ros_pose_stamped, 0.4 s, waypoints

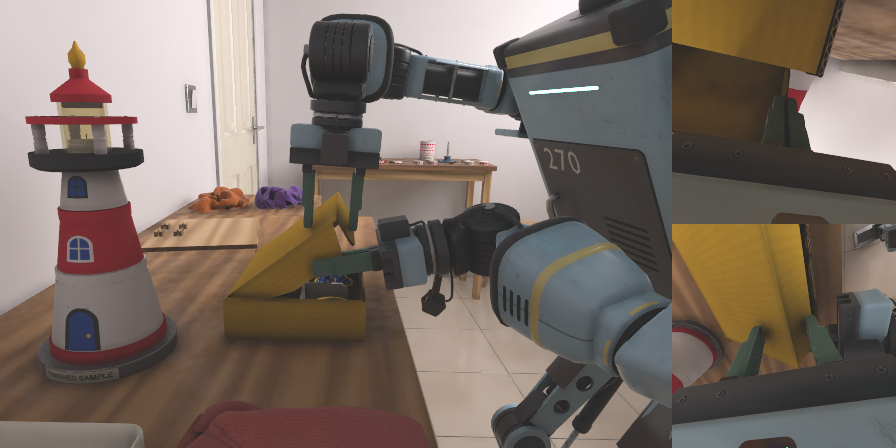R 511 81 149, 6 -1 -100, -99 12 -6, 48. L 524 124 99, 97 -13 -19, 14 99 1, 2. Base. Camera 562 649 287, -10 -96 -25, -99 10 1
right_pose: {position: {x: 0.5106, y: 0.0811, z: 0.1492}, orientation: {x: -0.661, y: 0.749, z: -0.021, w: 0.019}}
right_gripper: {position: 0.0480}
left_pose: {position: {x: 0.5241, y: 0.1235, z: 0.0988}, orientation: {x: 0.058, y: 0.770, z: -0.038, w: 0.634}}
left_gripper: {position: 0.0022}
base: {forward: 0.0000, left: 0.0000, turn_left: 0.000}

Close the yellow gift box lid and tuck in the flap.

right_pose: {position: {x: 0.4958, y: 0.0822, z: 0.1610}, orientation: {x: -0.661, y: 0.750, z: -0.022, w: 0.020}}
right_gripper: {position: 0.0481}
left_pose: {position: {x: 0.5234, y: 0.1234, z: 0.1007}, orientation: {x: 0.058, y: 0.770, z: -0.039, w: 0.634}}
left_gripper: {position: 0.0182}
base: {forward: 0.0000, left: 0.0001, turn_left: 0.000}
